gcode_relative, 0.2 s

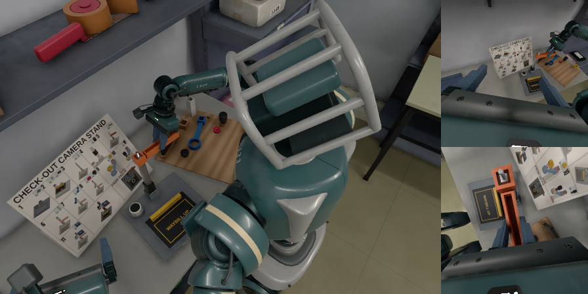R 467 29 260, 3 34 -94, 100 -9 -1, 23. L 209 432 538, 80 -34 -50, -46 -88 -14, 110. Base. Camera -97 400 1039, 39 -49 -78, -79 -62 -1

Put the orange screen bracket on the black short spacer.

T1 G91 G1 X0.1 Y0.1 Z-33.7 A0.0 B0.0 C0.0 S17.3
